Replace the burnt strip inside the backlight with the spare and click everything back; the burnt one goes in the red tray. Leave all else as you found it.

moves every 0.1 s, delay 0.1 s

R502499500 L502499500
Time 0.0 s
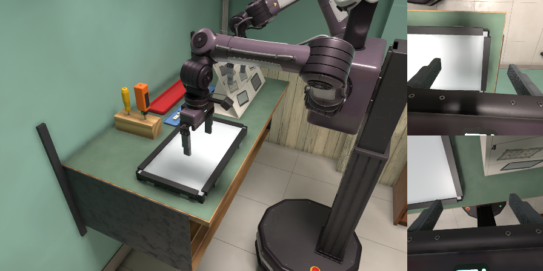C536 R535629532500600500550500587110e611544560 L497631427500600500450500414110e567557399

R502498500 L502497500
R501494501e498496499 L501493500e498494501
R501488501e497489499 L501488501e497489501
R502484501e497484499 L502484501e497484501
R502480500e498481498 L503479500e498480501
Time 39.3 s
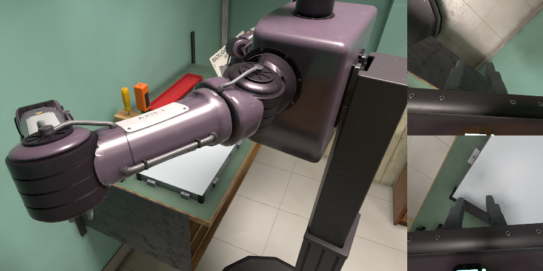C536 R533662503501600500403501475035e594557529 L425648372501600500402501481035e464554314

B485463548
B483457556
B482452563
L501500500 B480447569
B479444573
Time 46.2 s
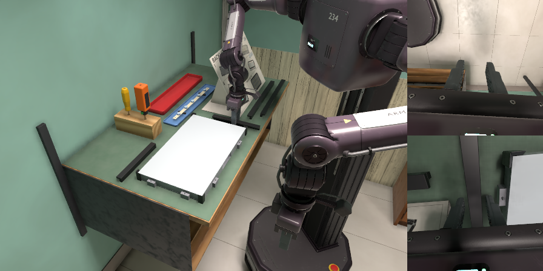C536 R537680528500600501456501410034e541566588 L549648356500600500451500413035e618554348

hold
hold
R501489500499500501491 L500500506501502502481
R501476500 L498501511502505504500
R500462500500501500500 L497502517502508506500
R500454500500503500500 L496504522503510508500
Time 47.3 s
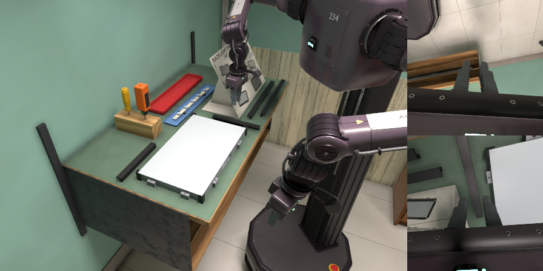C536 R535654526500600500444500417026e548559593 L545651373479597510430492429016e625556348

R494495494500516500500 L494504526502511511500
R494498494500517500500 L494504526501511511500
R493499493500518500500e487496491 L494504526500511511500
R492500493500519500500 L495504526500511511500
R492499493500519500500 L494504526500510512500
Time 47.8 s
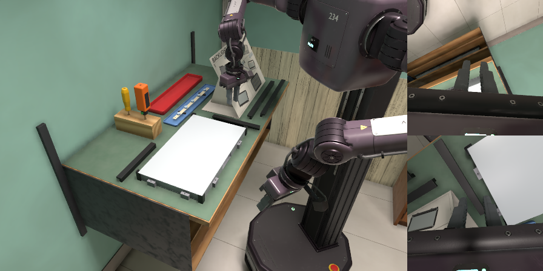C536 R531652522500600500420500439026e544558590 L541654387463591518419477446016e629558348

R493499493500518500500 L494503526500510512500
R493500494500518500500 L495503527500510512500
R493500494500518500500 L495503526499510512500
R493499493500518501500 L495504526498510513500
R493499493500518501500 L495504526498509513500
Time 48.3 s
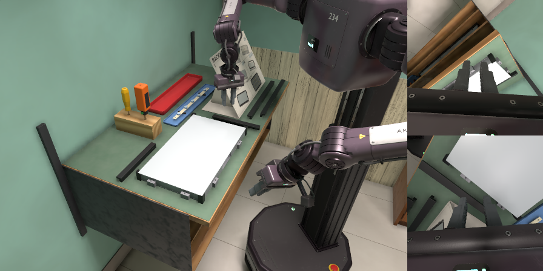C536 R526652518500600500404500471026e539558586 L537656401447581525417458462016e628560348

R493500493499518500500 L494503526498509513500
R493500493499518500500 L495503526498509513500
R493500494500518500500 L495503526497508513500
R493499493500518500500 L495503526496508513500
R492499493500518500500e491497490 L495503526497508513500
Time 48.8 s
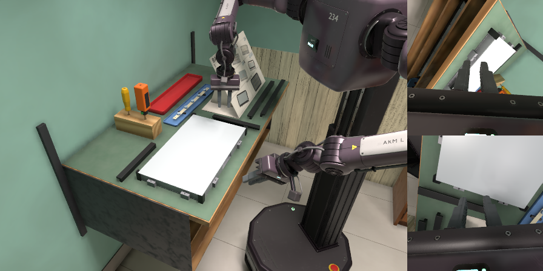C536 R522652514500600500400500506026e535558583 L533659416434568532425437478016e622565348

R493500493500518500500 L495503525497507514500e482519504
R493499493500519500500 L495502525496507514500e485523506
R493499493500519500500 L495502526495507514500e486526508
R493499493500518501500 L495502526495506514500
R493500493500518500500 L495503526496505514500
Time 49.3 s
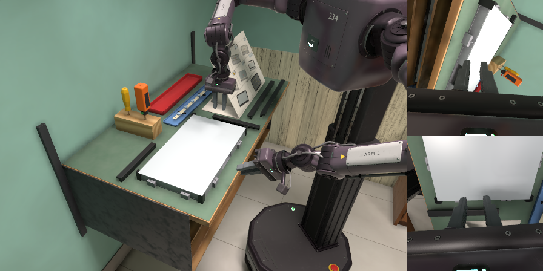C536 R517652510500600500409500541026e531558578 L530660430423552537442419494016e613576351

R492500494500518500500 L496503526496505514500
R493499493500518500500 L496504525495505514500
R493499493500518500500 L497505525496504514500
R493500493500518500500 L499507525497503515500
R494500493500518501500 L500509524498503515500
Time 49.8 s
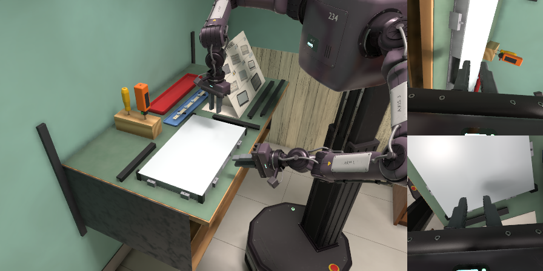C536 R512652506500600500429500570026e528559574 L527663444415533541466406505016e603592359

R493499493500518501500 L502512523500502515500e488532528
R493499493499518500500 L503514521501501514500
R493501493499518500500 L505517519503500513500
R493503493500517500500 L507517517505500512500
R496507495500512500500 L507514513504500510500e512527529
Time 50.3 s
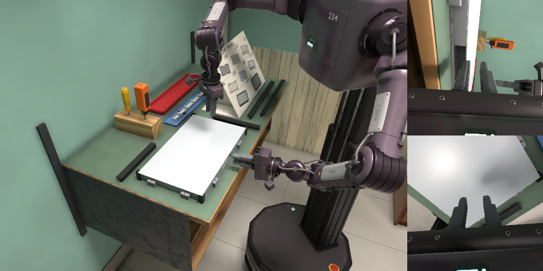C536 R508653502500600500458500591026e525560570 L528671456410509543492400504016e599610375

R498509497500508500500 L505510507503499507500e513519520
Re497500495 L504506503e507509511
R501501499
R501499499500500501500
R501500500
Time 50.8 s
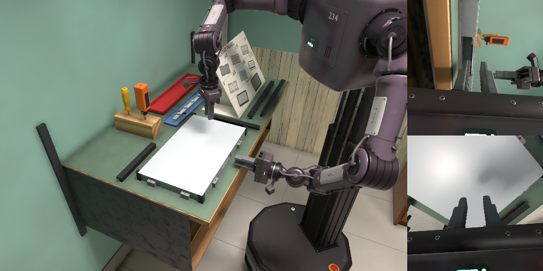C536 R507655501500600500467500595026e524561567 L530675459410499543501400500016e604618384

hold
hold
hold
R502499500
R502498499 L501499499
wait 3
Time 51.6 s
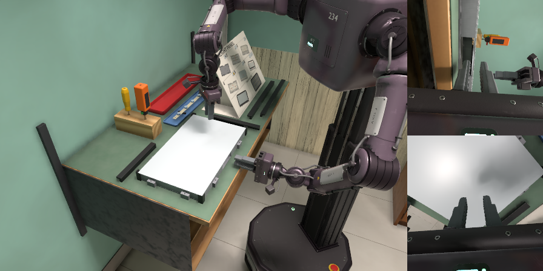C536 R507655501499600500468500595026e524561568 L530675459410500543500400500016e604618384

L493500504500501500500
L484500509
R501500500 L481499510
L482500509
L484499507
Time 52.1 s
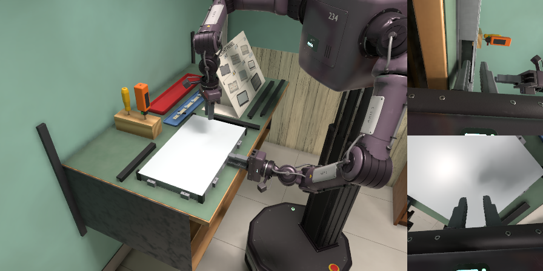C536 R507655501499600500467500595026e524562567 L523675462410500544500400500016e601619387

L488499507
L494499504
hold
hold
L501500499500500500484
hold
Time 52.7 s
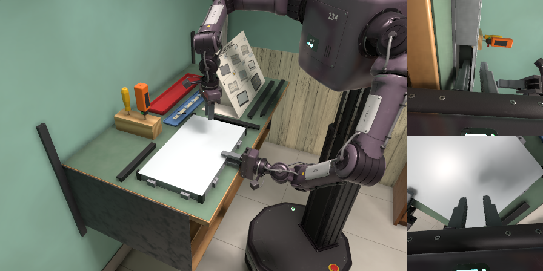C536 R507655501499600500467500595026e524562568 L518675464410500544500400500016e598620389

hold
hold
hold
hold
L502494500
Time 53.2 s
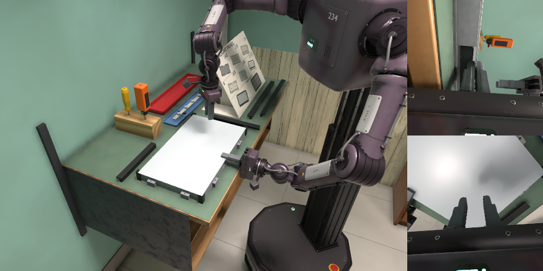C536 R507655501499600500467500595026e524562568 L518675464410500543500400500001e598620389

L502489500
L501483499
L500480496
L497481486501499501500
L494485473501497501500e498488483
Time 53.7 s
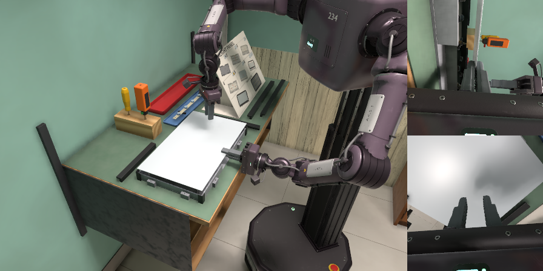C536 R507655501499600500467500595026e524562568 L518668463410501543499400501001e598617384

L492490462500496502500
L490494455500495502500
L490496452501495501500
L490498452501495501500
L490499452501495502500e503490489
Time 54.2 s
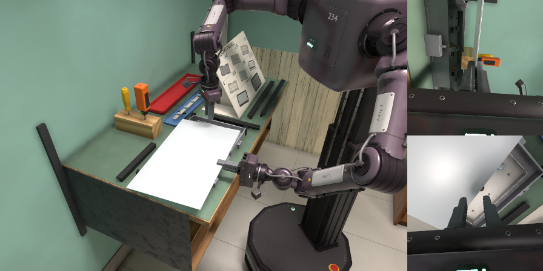C536 R507655500499600500467500595026e524562568 L512665440407501536499400500001e600609374

L490499452500495502500
L489499453500495501500
L489499453500494501500
L490499452500494501500
L491500452500495501500
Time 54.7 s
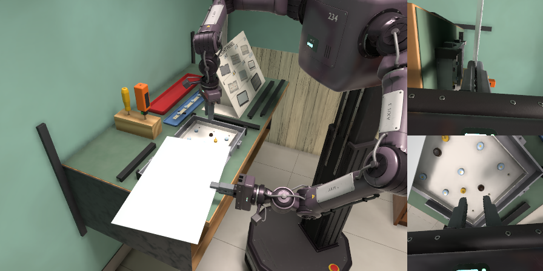C536 R507655500499600500467500595026e524562568 L506665413403500526500400500001e603604368

L490499453500495501500e500495496
L490499453500494501500e498496498
L489498453500494501500
L490499453500495501500
L490499453500495501500
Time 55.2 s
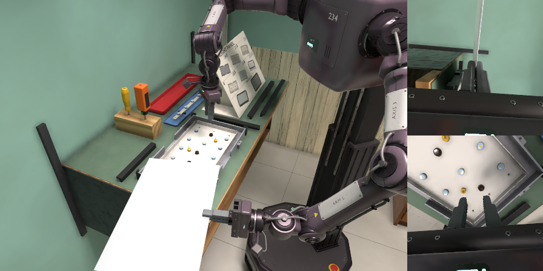C536 R507655500499600500467500595026e524562568 L500666389402500517500400500001e604602365

L490499453500494501500
L491499454500494501500
L492499457500495501500
L493499466500496501500
L495498476500497501500
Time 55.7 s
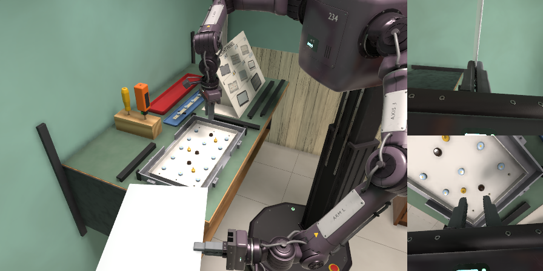C536 R507655500499600500467500595026e524562568 L494666361400500507500400500001e603603367

L498497488
hold
hold
hold
hold
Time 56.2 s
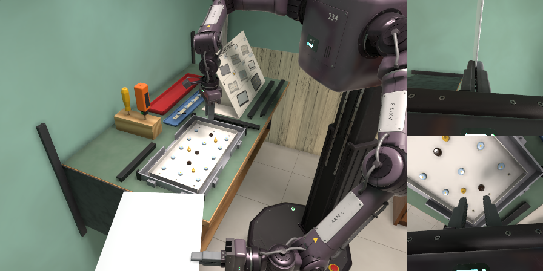C536 R507655500499600500467500595026e524562568 L493666356400500505500400500001e602605368

hold
L501497502
L500496503
hold
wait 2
R505507497
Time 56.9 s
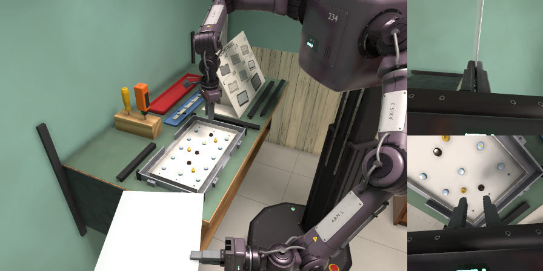C536 R507655500499600500467500595026e524562568 L493666357400500505500400500001e602604368

R510516493
R514527488
R516534486
R512536490
R506534496e497514487
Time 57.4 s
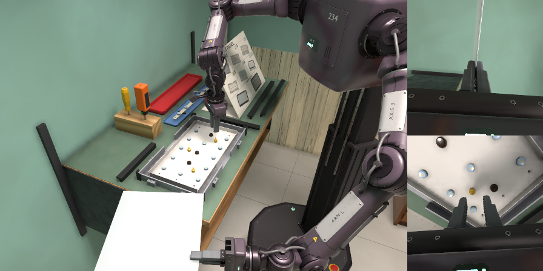C536 R513669494500600500467500595026e522568562 L493666356400500505500400500001e602604368

R503528500
R501518501
R501509501
hold
hold
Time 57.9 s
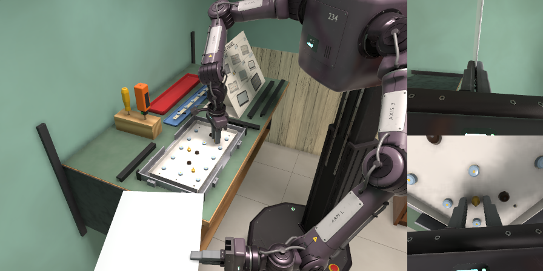C536 R514680494500600500468500595026e521574558 L493666356400500505500400500001e602604368

R501499501500500500474
hold
hold
hold
hold
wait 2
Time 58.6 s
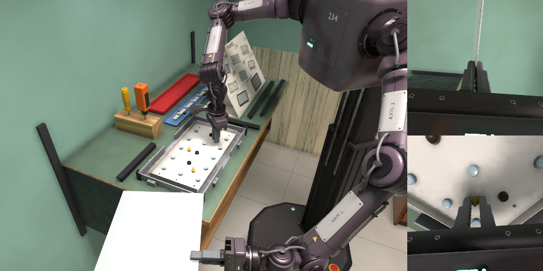C536 R513680494500600500468499595013e521574558 L493666357400500505500400500001e602604368

hold
R501491500
R502482501
R503475503500499500500
R507474507500496500500
R513479513500492499500
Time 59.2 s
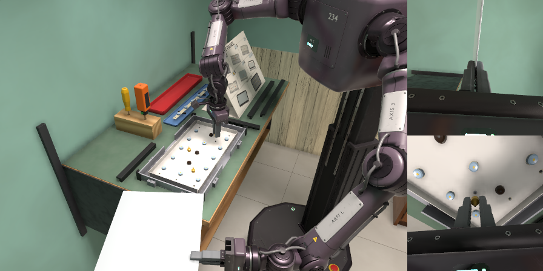C536 R514672494499600500466500594013e522571560 L493666356400500505500400500001e602604368

R519486520500489499500
R524491525500485500500
R528495528500483500500e514492526
R529498530500482500500e517494525
R529499529500482500500e519495527
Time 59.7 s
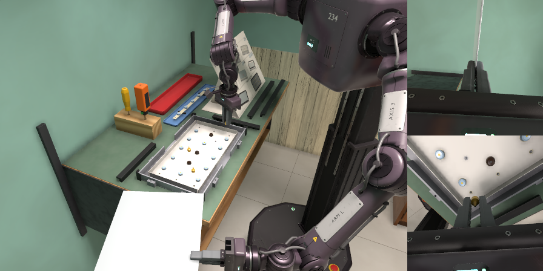C536 R526666507500600500442500582013e527566572 L493666357400500505500400500001e602604368

R530500529500482500500
R529501529500482500500
R530503530500482500500
R529505528500483500500
R524510524500485500500
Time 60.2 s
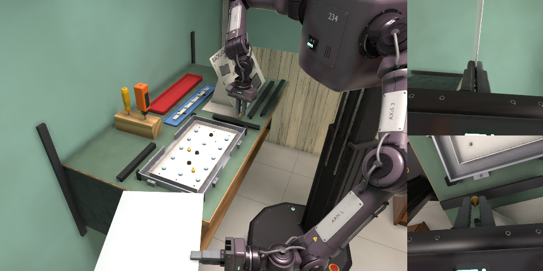C536 R542667523500600500418500557013e542564588 L493666357400500505500400500001e602604368

R518516518500488500500
R511523511500493500500
R504527505
R501524501
R501518500500500500500
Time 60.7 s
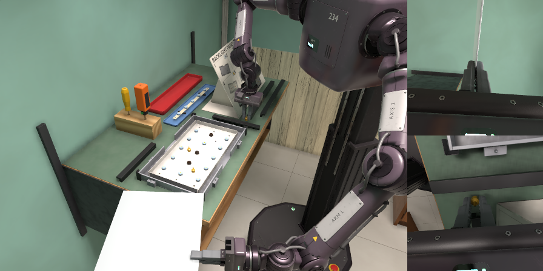C536 R549678529500600500410500544013e549566593 L493666357400500505500400500001e602605368

R502509500
hold
hold
R501500501
R501500501500500500515
R501500501500500500513
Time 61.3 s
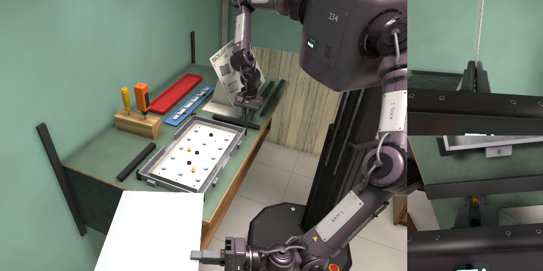C536 R549682529500600500410500544013e547568592 L493666357400500505500400500001e602604368

hold
hold
hold
hold
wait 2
R501489500
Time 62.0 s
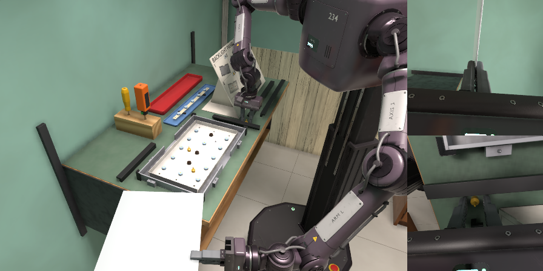C536 R549682529500600500410500544026e547568592 L493666357400500505500400500001e602604368

R500477500
R499471499
R497470497500501500500
R489474492500504500500
R481480485500508500500
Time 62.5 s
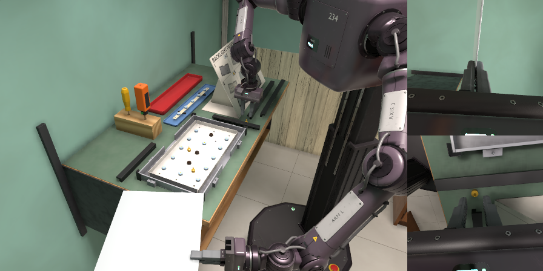C536 R548670528500600499411500545026e551564595 L493666357400500505500400500001e602604368

R472486477501510500500
R466491472501512500500e461499471
R462495470500514500500
R460497468500515500500
R461499468500515500500
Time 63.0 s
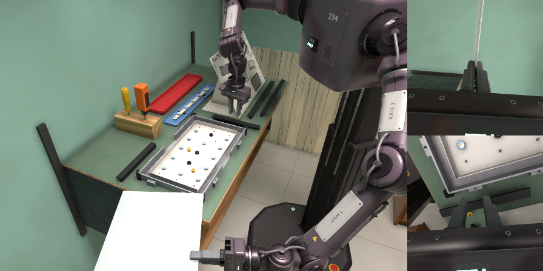C536 R531663515500600500422500562026e536564583 L492666357400500505500400500001e602604368

R461499468500515500500
R461499468500515500500e477502465
R460500468500515501500e479501463
R459500468500515501500e482502463
R460500468499514501500e485504462
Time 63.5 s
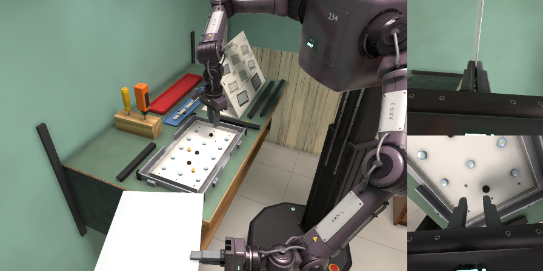C536 R509663497500600500443500582026e522565563 L493666357400500505500400500001e602604368

R462501469499514501500e487504460
R465503473500513500500
R475506480500510500500
R486508489500506501500
R494505497
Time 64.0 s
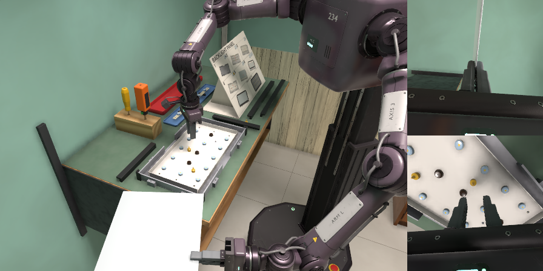C536 R489665481501600500466500594026e516568543 L493666356400500505500400500001e602604368

R499501501
hold
hold
hold
hold
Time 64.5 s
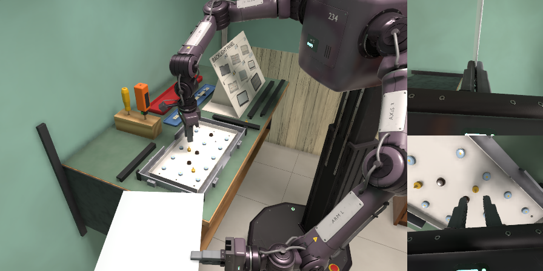C536 R487666479500600500467500595026e516569541 L493666356400500505500400500001e602604368

R501499502
R501499503
hold
hold
hold
R501507501
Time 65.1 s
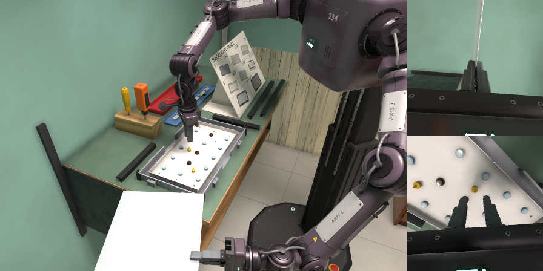C536 R487666480500600500467500595026e516569542 L493666356400500505500400500001e602604368

R501516501
R501522501
R501525502
R501521502
R501515501
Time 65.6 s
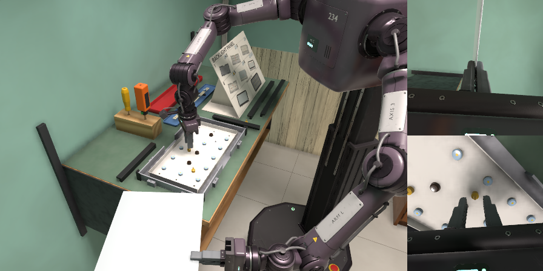C536 R487676480500600500467500595026e516574539 L493666356400500505500400500001e602604368

R501508501
hold
hold
R500499502499500500474
hold
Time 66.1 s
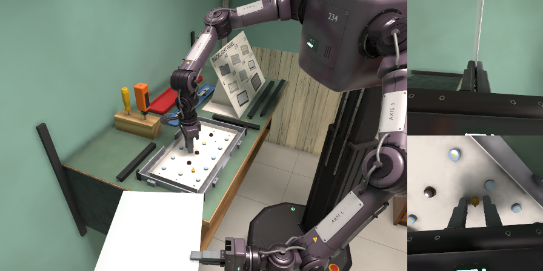C536 R487680480500600500467500595026e517576538 L493666356400500505500400500001e602604368

R501499501
hold
hold
hold
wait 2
R501491502
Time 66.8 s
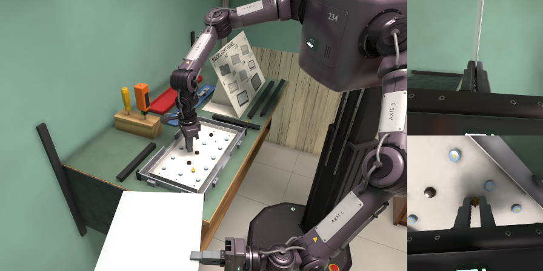C536 R487680480500600500467500595013e517576539 L493666356400500505500400500001e602604368

R501482502500501500500
R499474503500502500500e497486503
R496472504500504500500e497486502
R491477507500509500500e498490502
R486486510500513500500
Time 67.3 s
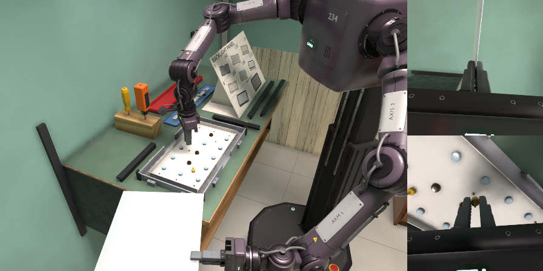C536 R486670481500600500471500596013e516571542 L493666356400500505500400500001e602604368

R482492513500516500500
R480495514500517500500
R480498515500517500500
R480499514500518500500
R480500514500518500500
